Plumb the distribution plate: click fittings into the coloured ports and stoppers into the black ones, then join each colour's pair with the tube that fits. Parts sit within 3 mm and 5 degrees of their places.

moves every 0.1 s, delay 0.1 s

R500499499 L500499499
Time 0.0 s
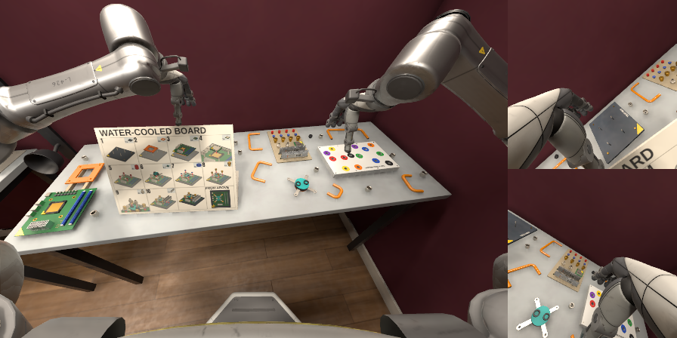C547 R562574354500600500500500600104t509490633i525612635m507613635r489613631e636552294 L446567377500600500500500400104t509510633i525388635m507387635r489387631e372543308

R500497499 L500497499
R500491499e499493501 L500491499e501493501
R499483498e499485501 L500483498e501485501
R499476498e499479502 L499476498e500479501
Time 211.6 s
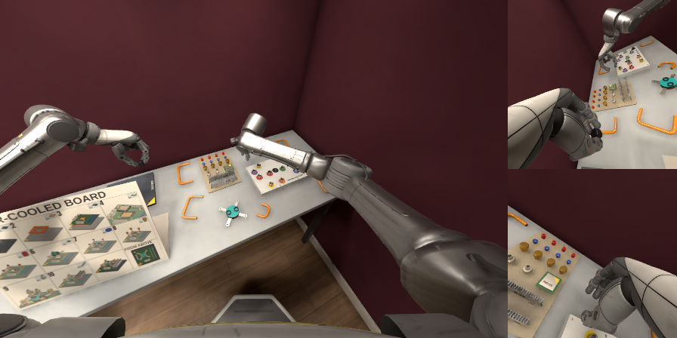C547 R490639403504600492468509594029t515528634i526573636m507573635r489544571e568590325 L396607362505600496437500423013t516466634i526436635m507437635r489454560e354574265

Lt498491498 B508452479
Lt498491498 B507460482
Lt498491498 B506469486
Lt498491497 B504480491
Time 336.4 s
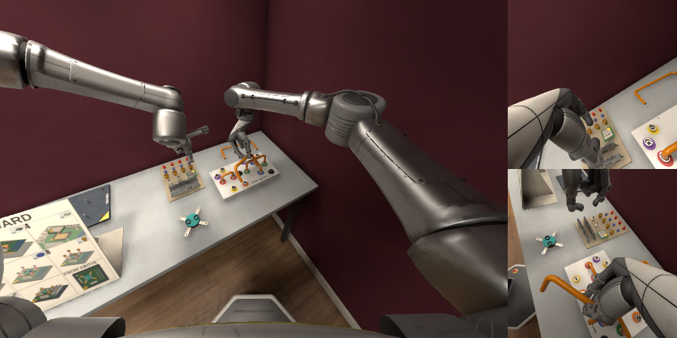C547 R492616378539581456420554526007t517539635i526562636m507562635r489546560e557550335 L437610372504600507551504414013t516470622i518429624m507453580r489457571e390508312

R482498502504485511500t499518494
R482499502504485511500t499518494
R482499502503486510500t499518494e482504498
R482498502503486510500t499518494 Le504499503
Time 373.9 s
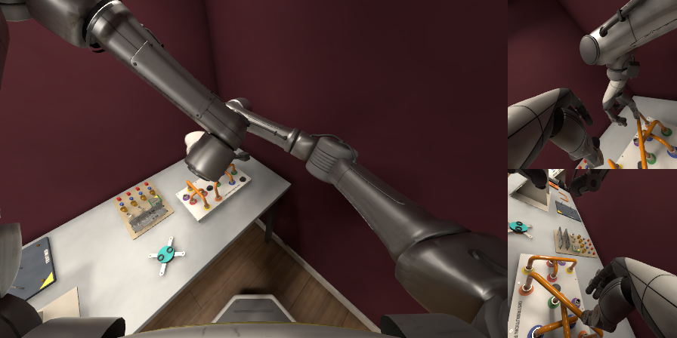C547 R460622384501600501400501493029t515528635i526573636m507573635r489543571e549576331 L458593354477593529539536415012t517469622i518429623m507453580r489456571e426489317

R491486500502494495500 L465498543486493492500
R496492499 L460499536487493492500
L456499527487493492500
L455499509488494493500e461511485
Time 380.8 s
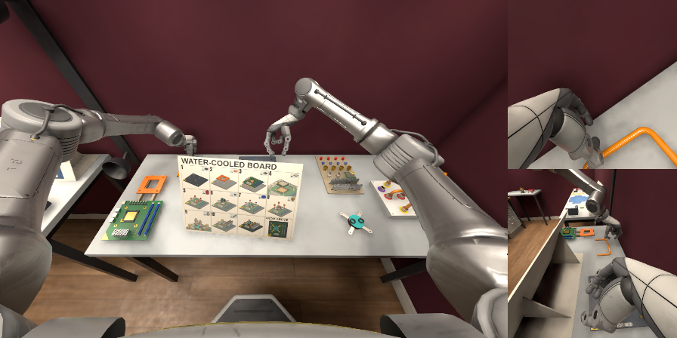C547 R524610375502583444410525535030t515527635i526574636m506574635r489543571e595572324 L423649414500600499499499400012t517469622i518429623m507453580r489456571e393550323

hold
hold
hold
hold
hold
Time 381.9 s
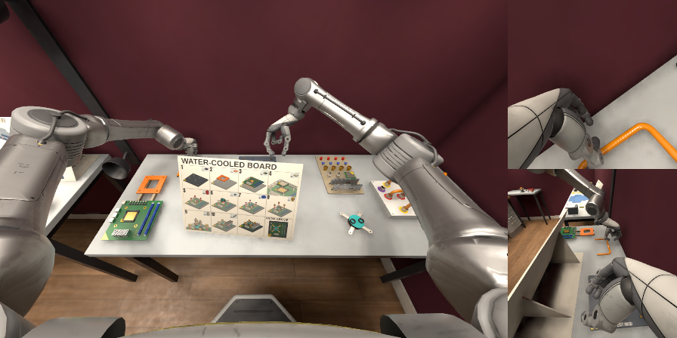C547 R524610376502583444410526534030t515527635i526574636m506574635r489543571e594572324 L422652414500600500498500400012t517469622i518429623m507453580r489456571e393553323

L503504488501499500500
L503507488e504498502
L502509490e505504503
L502512492e505508502
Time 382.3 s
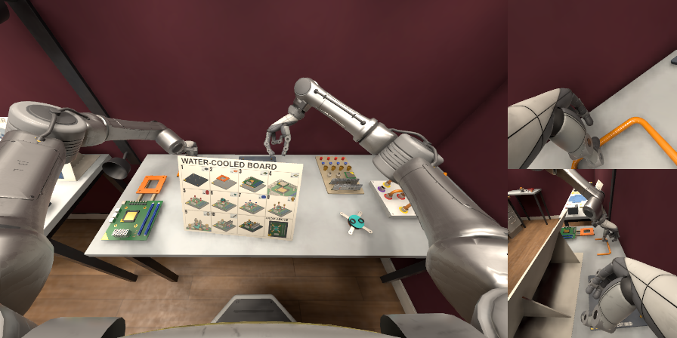C547 R524610376502583444410526534030t515527635i526574636m506574635r489543571e594572324 L423655411500600501499501400012t517469622i518429623m507453580r489456571e393551323

L502513494e504513501
L501512496e505514502
L500510498e505512501
L501506498500500500500
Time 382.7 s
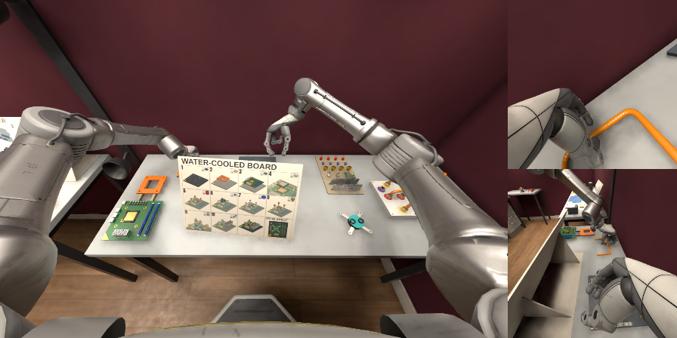C547 R524610376502583444410526534030t515527635i526574636m506574635r489543571e594572324 L423661409500600500499500400012t517469622i518429623m507453580r489456571e394553324

L501504498
hold
Li500500501
Lt500499500
Lt500496501i500504501
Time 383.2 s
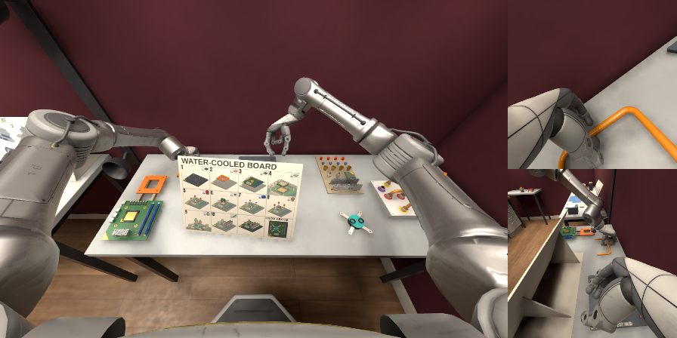C547 R524610376502583444410526534030t515527635i526574636m506574635r489543571e594572324 L423662410500600500499500400011t517469622i518430623m507453580r489456571e395555324

hold
Lt501495500i501504500
Lt501494500i501505501
hold
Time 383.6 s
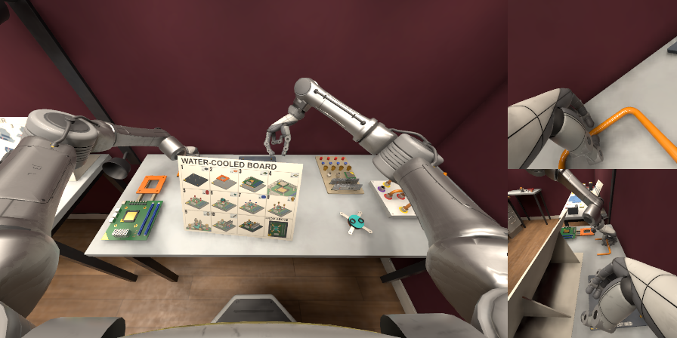C547 R524610376502583444410526534030t515527635i526574636m506574635r489543571e594572324 L423662410500600500499500400005t517465623i518433623m507453580r489456571e395555324

Lt501495500i500504501
Lt500497499i500502499
Lt501493497i501506497m500500498r500500498
Lt501489495i502511494m500500496r500500497
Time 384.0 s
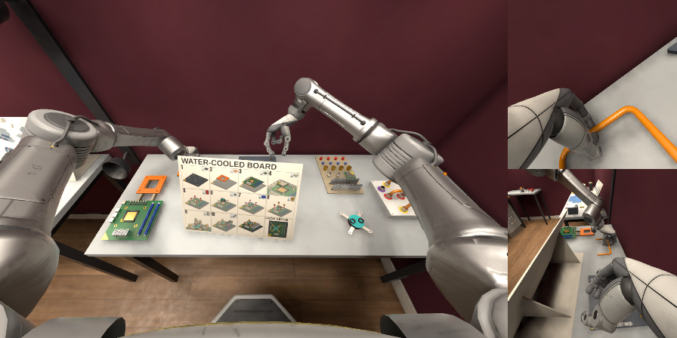C547 R524610376502583444410526534030t515527635i526574636m506574635r489543571e594572324 L423662410500600500499500400000t518460623i519436624m507453580r489456571e395555324

Lt501488495i502512494r500500497
Lt501488496m500500497r500500497
Lt501488496i502511495m500500497r500500497
Lt501489496m500500497r500500497
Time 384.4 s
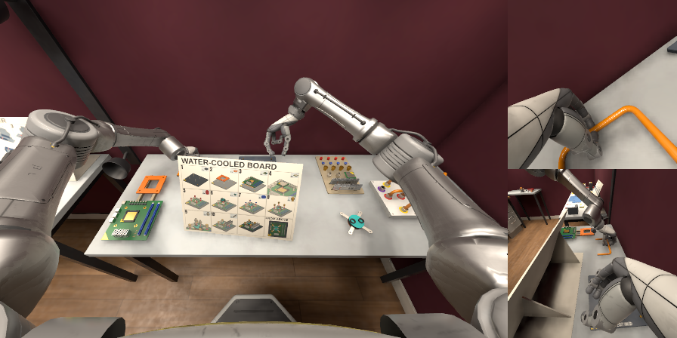C547 R524610376502583444410526534030t515527635i526574636m506574635r489543571e594572324 L423662410500600500499500400000t518459622i519437623m507453575r489456566e395555324

Lt501489496m500500497r500499497
R501499498499501500500 L501499497t501489496m500500497r500499497
R505497495498504500500 L501492497t501489496m500500497r500499497
R511495491496507500500 L502484498t501489496m500500497r500499497
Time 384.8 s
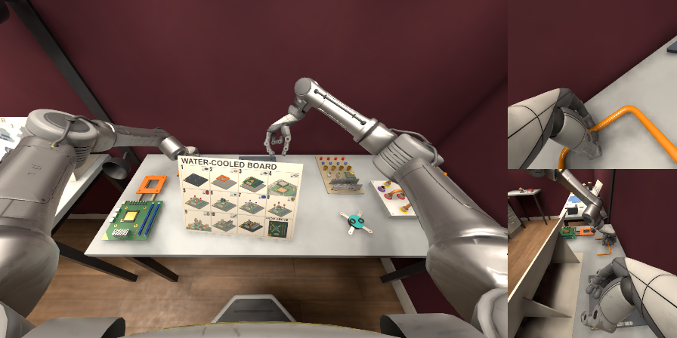C547 R524610375502582443410526535030t515527635i526574636m506574635r489543571e594572324 L423662409500600500499500400000t518459622i519437623m507453571r489455563e395555324

R517492486493510500500e520497491 L503477498501501500500t501489495m500499498
R522490483491513499500e525497488 L504473498501502501500t501489495m500499498r500499499
R525490481490515499500e527500485 L505469498502503501500t501489496m500499499r500499499
R525490481489516499500e528499483 L509465499502505502500t501489496
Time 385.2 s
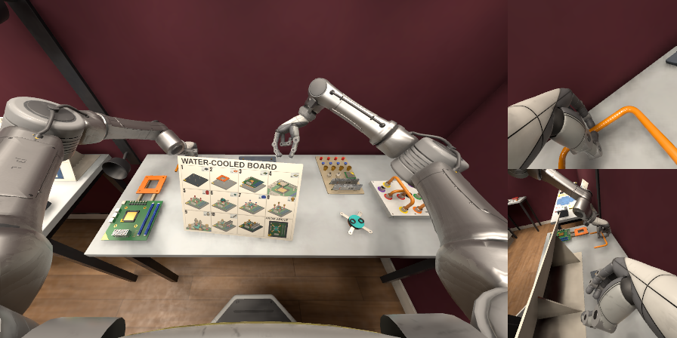C547 R532606368490575434419532549030t515527635i526574636m506574635r489543571e607572317 L424651410499600502496502400000t518459622i519437623m507452568r489454560e393546323

R526490483489516499500 L518462502503507503500t501489496
R527489486489515499500 L529462504504508503500t501489495
R529489493489515499500 L540468507505509503500t501489495
R530488500490515499500 L547476508504509503500t501489496
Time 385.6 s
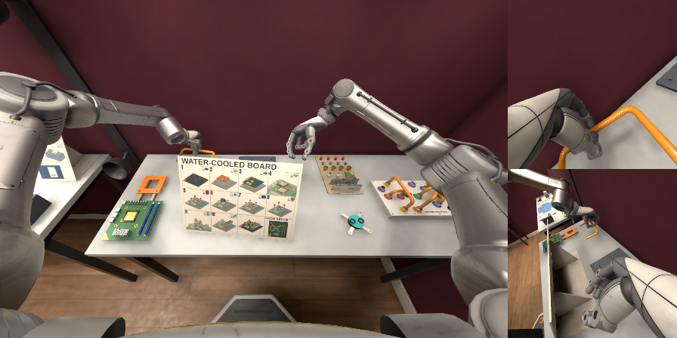C547 R543601363475564427432542560030t515527635i526574636m506574635r489543571e619570310 L435636413496600508484508402000t518459622i519437623m507452568r489454560e396536324

R529488506490515499500 L550481509504509503500t501489496
R528488509489516499500 L549481509505509503500t501489496
R527489512489516498500 L549480508505509503500t501489496e532493512
R526489514490515498500 L549479506505509502500t501489496
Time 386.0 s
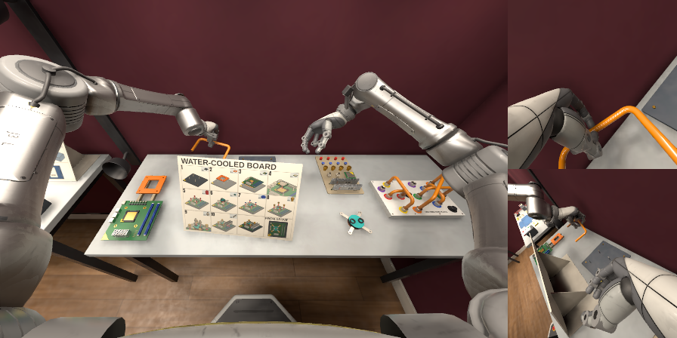C547 R553597366460554426446552566030t515527635i526574636m506574635r489543571e623567306 L454629416493599515472512405000t518459622i519437623m507452568r489454560e404533328

R523489516490515499500 L550479503505509502500t501489495
R521491518490515499500 L548480501505509503500t501489495
R519492521490515498500 L548480498505509503500t501489495
R517492523490515498500 L548480497505509503500t501489496
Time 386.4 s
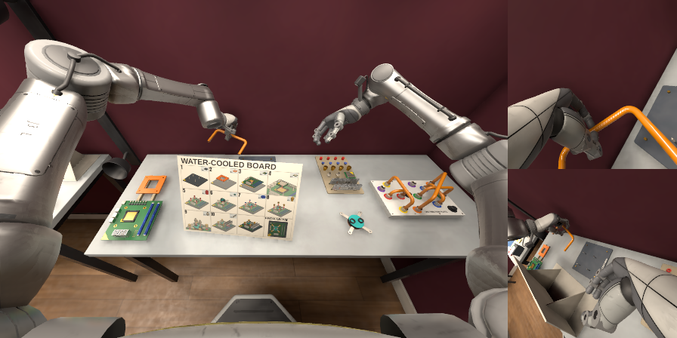C547 R563592374444543429463563568030t515527635i526574636m506574635r489543571e624563306 L475620419492597523459517411000t518459622i519437623m507452568r489454560e416529331

R516493523490515498500 L549480495505509503500t501489496
R515493523490515498500 L549480493505509502500t501489496
R515493523490516498500 L549480491505509502500t501489496
R515492522491516498500 L548480490505509503500t501489496
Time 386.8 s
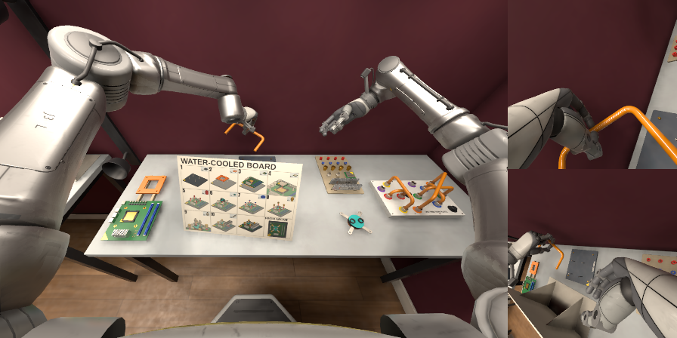C547 R570589385429534438480575563030t515527635i526574636m506574635r489543571e620559310 L497611417491595531446522418000t518459622i519437623m507452568r489454560e428524333

R514493520491514499500 L547479489505509503500t501489495
R512494519492513499500 L547480487505509503500t501489495e533492499
R509495515494510499500 L547481485505509502500t501489495
R505495509496507499500 L546481483504509502500t500489496
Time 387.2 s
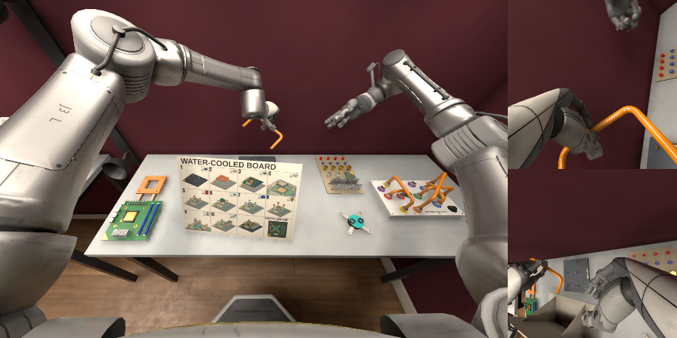C547 R576587395418527450493583556030t515527635i526574636m506574635r489543571e614556315 L518603413491592539435524428000t518459622i519437623m507452568r489454560e441520332

R502497503498504499500 L545481480504509503500t500489496
L545480479505509503500t500489496
L545481478505509503500t500489496
L544482478505509502500t500489496
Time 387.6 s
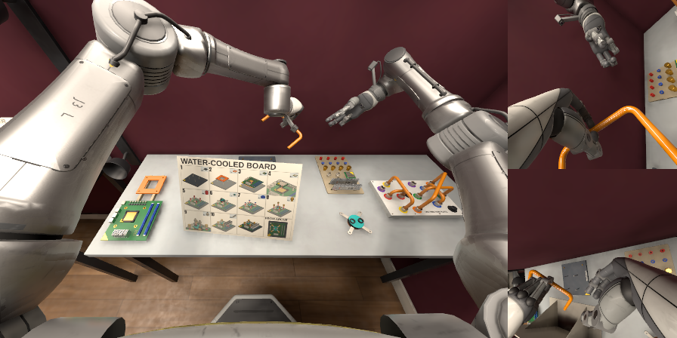C547 R577586397416526453496584553030t515527635i526574636m506574635r489543571e612554317 L538595405493589546425526440000t518459622i519437623m507452568r489454560e453515330

L541483480505508502500t500489495
L537484482504507502500t500489495
L528487485503506502500t500489495
L519491489502505501500t500489496
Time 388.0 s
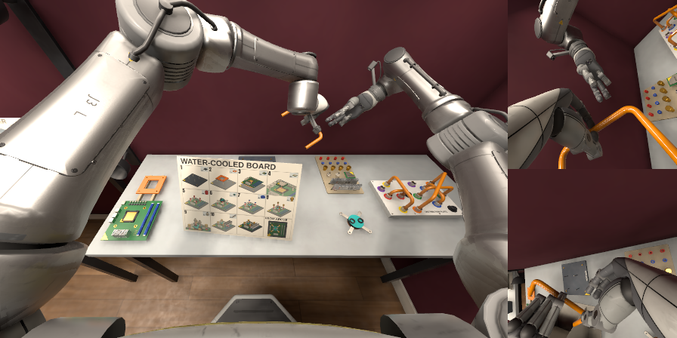C547 R577586397416526453496584554030t515527635i526574636m506574635r489543571e611554317 L557588397495585552417526451000t518459622i519437623m507452568r489454560e466512326

L509495494t500489496
L501498497t500489496
L498499498t500489496
Lt500489495
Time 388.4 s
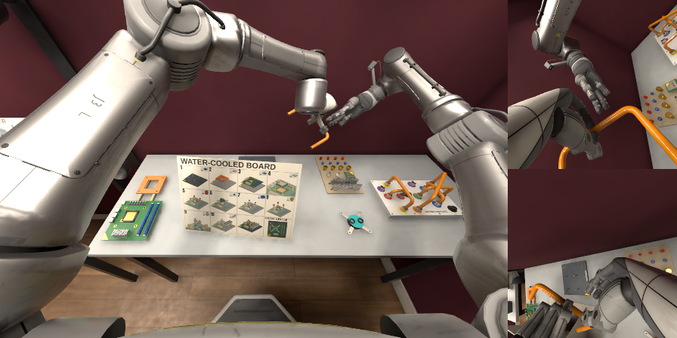C547 R577586397416526453496584554030t515527635i526574636m506574635r489543571e612554317 L560587396497585553416526453000t518459622i519437623m507452568r489454560e468512325

Lt500489495
Lt500489495
R498498497 L497499498t500489496
R497498496 L496499498t500489496
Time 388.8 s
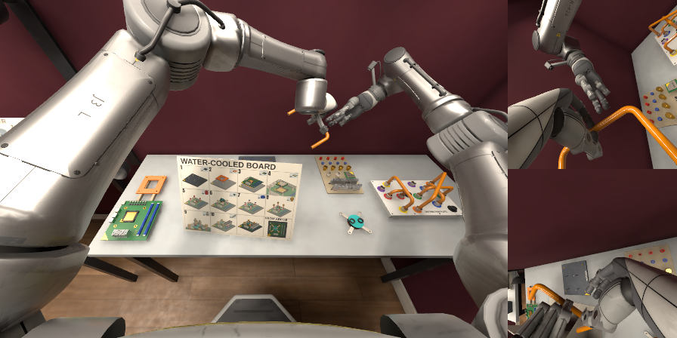C547 R577586397416526453496584554030t515527635i526574636m506574635r489543571e612554317 L560587396497585553416526453000t518459622i519437623m507452568r489454560e468512325

Lt500489496
Lt500489496
Lt500489495
Lt500489495
R497498497 L498500498t500489495
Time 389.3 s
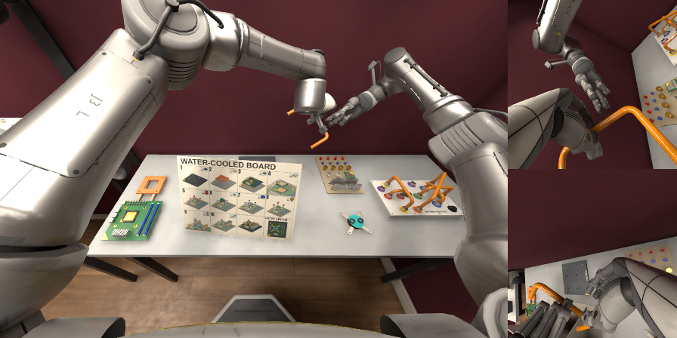C547 R577586397416526453496584554030t515527635i526574636m506574635r489543571e612554317 L559587396497585553416526453000t518459622i519437623m507452568r489454560e468512326

R493499495500501500500 Lt500489496
R490501492500502500500 Lt500489496
R486502490e508505493 Lt500489496
R483503489e507503493 Lt500489496
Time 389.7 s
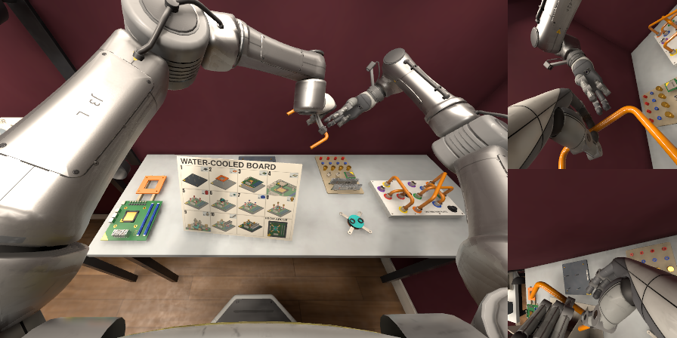C547 R575586396415526454497584554030t515527635i526574636m506574635r489543571e615555315 L559587396497585553416526453000t518459622i519437623m507452568r489454560e468512325

R483503489e505504496 Lt500489495
R484504490 Lt500489495
R487502492 Lt500489495
R491501494 Lt500489496
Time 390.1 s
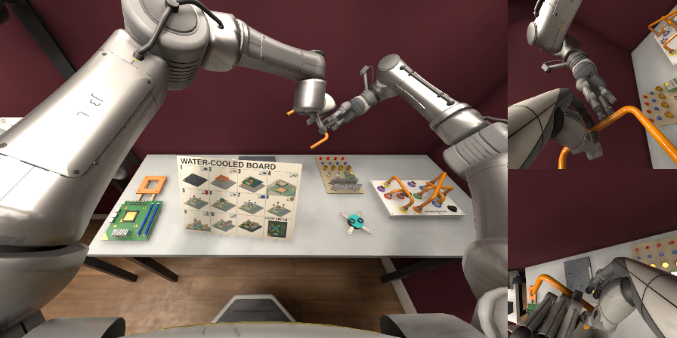C547 R567588392415526454497584554030t515527635i526574636m506574635r489543571e620557310 L559587396497585553416526453000t518459622i519437623m507452568r489454560e467512326

R494501496 Lt500489496
R496500497 Lt500489496
Lt500489496
Lt500489495
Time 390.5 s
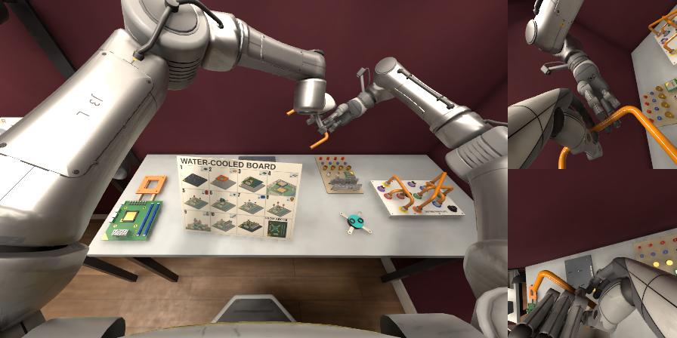C547 R565589391415526454497584554030t515527635i526574636m506574635r489543571e620558310 L559587396497585553416526453000t518459622i519437623m507452568r489454560e467512326

Rt501504500i500497500m500498500 Lt500489495
Rt501507500i500494500m500495500 Lt500489495
Ri500494500 Lt500489496
Rt501506500i500494500m500495500 Lt500489496
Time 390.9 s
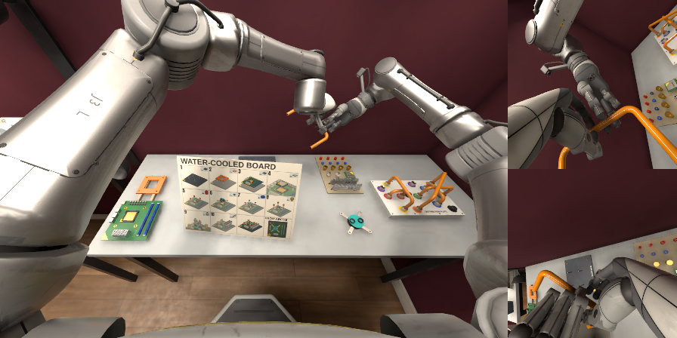C547 R565589391415526454497584554024t515531635i526571636m506571635r489543571e621558310 L559587396497585553416526453000t518459622i519437623m507452568r489454560e467512326

Rt501505500i500494500m500495500 Lt500489496
Rt501505500i500494500m500495500 Lt500489496
Rt501505500i500494500m500495500 Lt500489495
Rt500501500i500499500m500495500 Lt500489495
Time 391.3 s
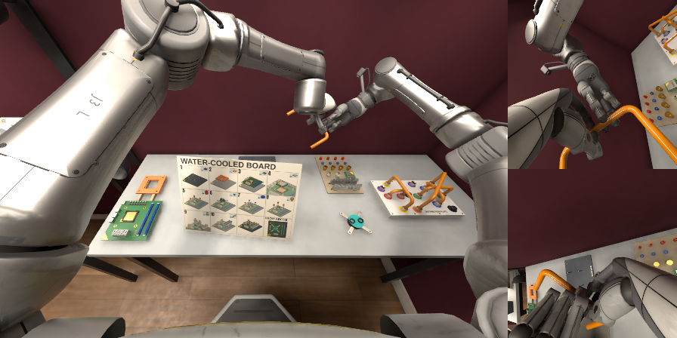C547 R565589391415526454497584554010t516538635i526564636m506564635r489543571e620558310 L559587396497585553416526453000t518459622i519437623m507452568r489454560e467512326

Ri499499499m500495500 Lt500489495
Rt501508498i499494498m500498499 Lt500489496
Rt502516495i498490497m500497497r500500497 Lt500489496
Rt502521492i498488496m500494495 Lt500489496
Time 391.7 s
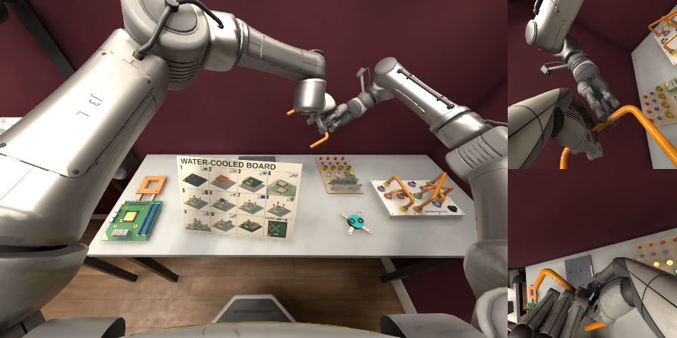C547 R565589391415526454497584554008t516538635i526562636m506562636r489543571e620558310 L559587396497585553416526453000t518459622i519437623m507452568r489454560e467512326

Rt502519493m500492496r500500497 Lt500488496
Rt502518494r500500497 Lt500488496
Rt502518494r500500497 Lt500488495
Rt502518494r500500497 Lt500489495
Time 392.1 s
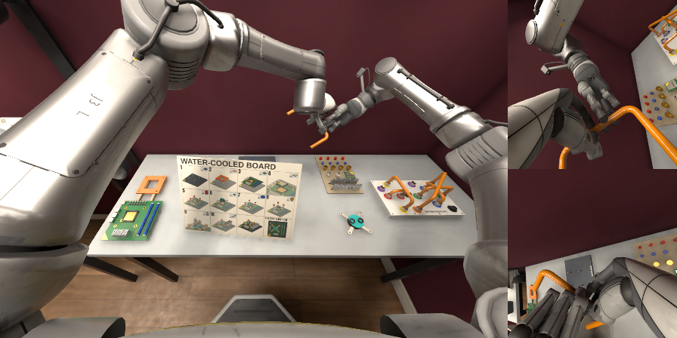C547 R565589391415526454497584553007t517539634i526562636m507562635r489543567e620558310 L559587396497585553416526453000t518459622i519437623m507452568r489454560e467512326

Rt502518494r500501497 Lt500489495
Rt502518494r500501497 Lt500489496
Rt502518493r500501497 Lt500489496
R498498499t502518493r500501498 Lt500489496
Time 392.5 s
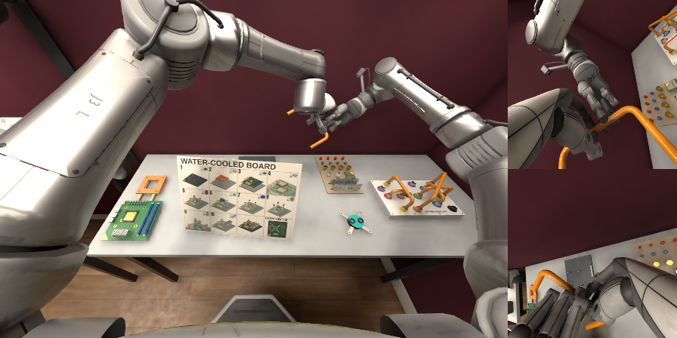C547 R565589391415526454497584553007t517539635i526562636m507562635r489544563e620558310 L559587396497585553416526453000t518459622i519437623m507452568r489454560e467512326

Rt502518494 Lt500489496
Rt502518494r500502499 Lt500489496
Rt502518494 Lt500488496
Rt502518493 Lt500488495
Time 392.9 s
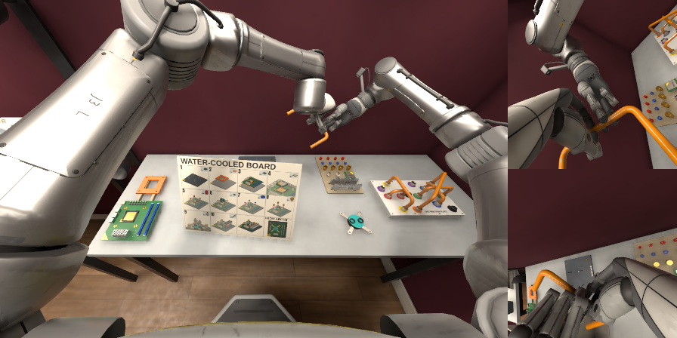C547 R565589391415526454497584553007t517539635i526562636m507562635r489546561e620558310 L559587396497585553416526453000t518459622i519437623m507452568r489454560e467512326

Rt502518494 Lt500490496i502510496
Rt502518494 Lt500495498i501505498
Rt502518494 Lt500501500i499500500
Rt502518493 Li499500500
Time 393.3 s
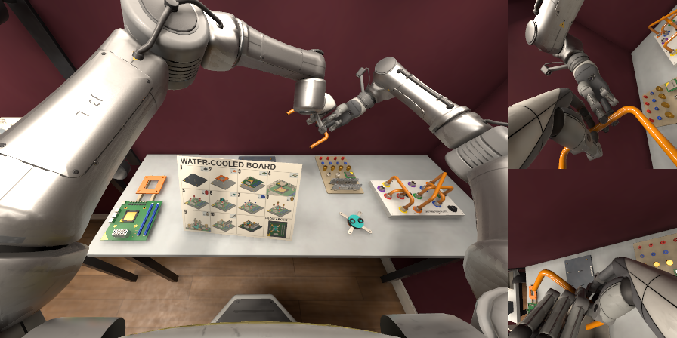C547 R565589391415526454497584553007t517539635i526562636m507562635r489547560e620558310 L559587396497585553416526453000t518460622i520437623m507452568r489454560e467512326

Rt502518493 Li500499500
Rt502518494 Lt500500499
Rt502518494 Lt500501500i500498500
Rt502518494 Lt499507500i499494499m500500502r500501502
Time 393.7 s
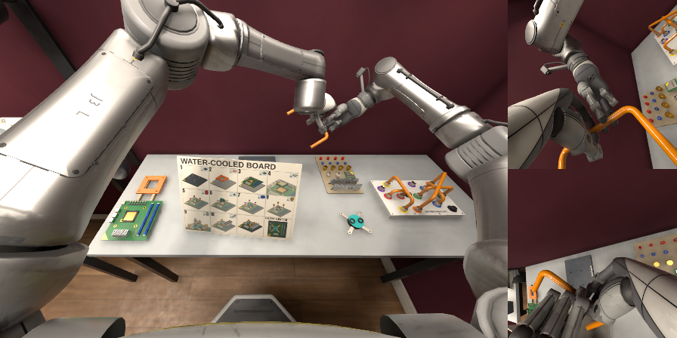C547 R565589391415526454497584553007t517539634i526562636m507562635r489547560e620558310 L559587396497585553416526453002t518462622i519435623m507452568r489454560e467512326

Rt502518493 Lt499509500i499492500m500501506r500501505
Rt502519493 Lt499507500i499495500m500500506r500502508
Rt502519493 Lt500502501i500499501m500500507r500502507
Rt502518493 L498492493m499500506r500501505
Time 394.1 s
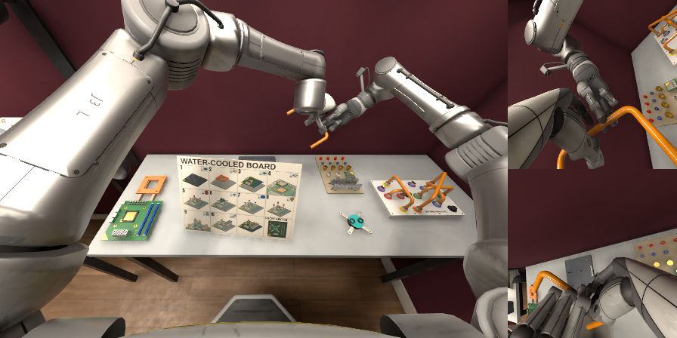C547 R565589391415526454497584554007t517539634i526562636m507562635r489547560e620558310 L559587396497585553416526453013t516470622i518428623m507452574r489456567e467512326

Rt502518493 L498483487i500501500r500500503
Rt502518493 L494477476499496499500m500501503r500500502
Rt502518494 L488477465496491497500
R506499496502499498500t502518494 L479487460493487495500m500500501
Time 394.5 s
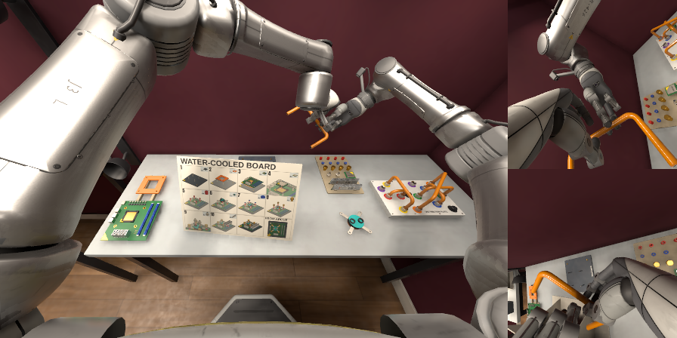C547 R565589391415526454497584553007t517539634i526562636m507562635r489547560e620558310 L558580389496585552418527449012t516469623i518429623m507453580r489456571e466506323

R517501495505497495500t502518494 L471503460492485494500
R530503493508495493500t502519494 L465514463492484495500
R542504490511493491500t502519494 L461518467492483495500
R548504488513492490500t502519493 L457520478491483495500
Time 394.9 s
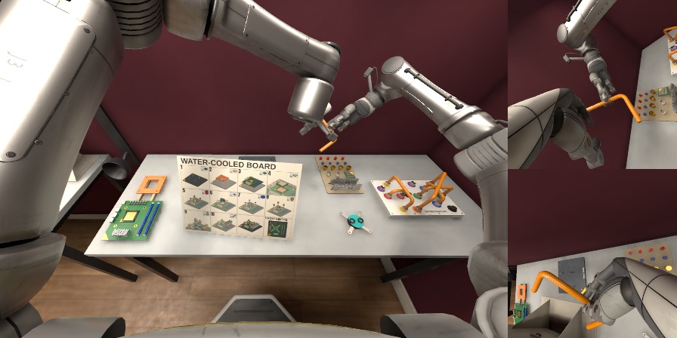C547 R575591389420536452500580561007t517539635i526562636m507562635r489547560e623557308 L545582373494591541433527430012t516469623i518429623m507453580r489456571e459496321

R549504487513492489500t502519493 L453522489491484495500e475505507
R549505488513493489500t502519493 L451522503491484495500e473510509
R548505488513492489500t502519493 L452522515492484494500e472515510
R549505487513492488500t502519493 L457521526492484494500e473520511
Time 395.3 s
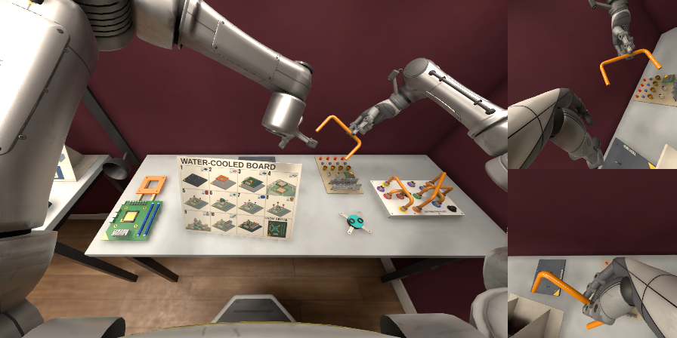C547 R598594384433558453504566575006t517539635i526562636m507562635r489547560e631555300 L526591371494596528454522414012t516469623i518429623m507453580r489456571e448497323

R549505487513492489500t502519493 L463517534492484495500
R549505487513492489500t502519493 L467514538492485495500
R549505486513492489500t502519493 L470512536493486495500
R548505486513492489500e513494478 L476510529495489496500
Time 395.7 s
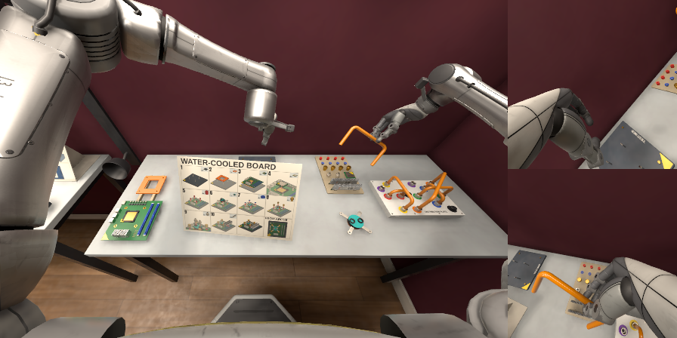C547 R620598379450576459504549587006t517539635i526562636m507562635r489547560e638553290 L511599386497599515477514404012t516469623i518429623m507453580r489456571e437505327

R548505486513492489500 L482507520496492497500
R549505486513492489500 L489503511498495498500
R549506486513492489500
R549506485513492489500
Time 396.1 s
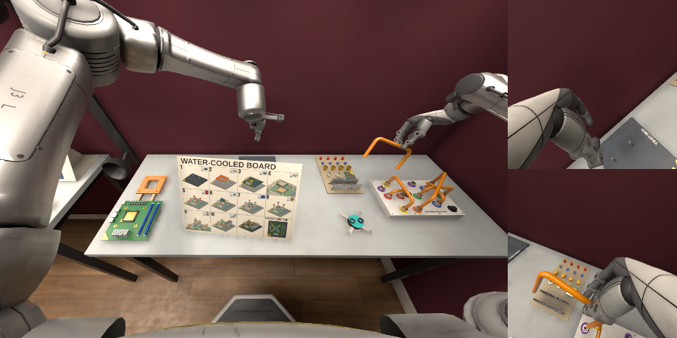C547 R642601374468590470499531595006t517539635i526562636m507562635r489547560e644550279 L505602393499600509488509401012t516469623i518429623m507453580r489456571e433511329

R548506485513493489500
R543513487513493489500
R538524488513492489500
R526534491512492489500
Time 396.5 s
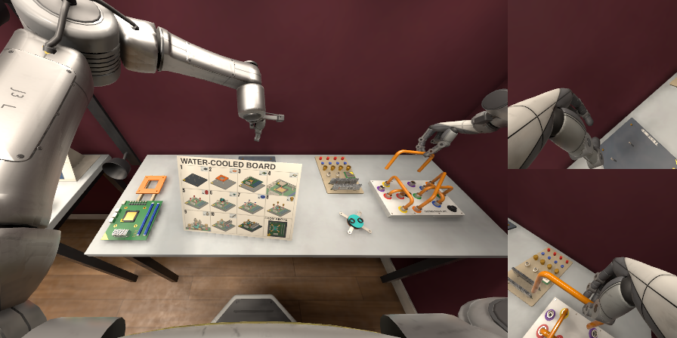C547 R665609369488599488490511599006t517539635i526562636m507562635r489547560e649550266 L505602393499600510488510401012t516469623i518429623m507453580r489456571e432511330

R513539494512493490500e504512486
R504536496509495493500
R500527497505497496500
R498515498503499498500
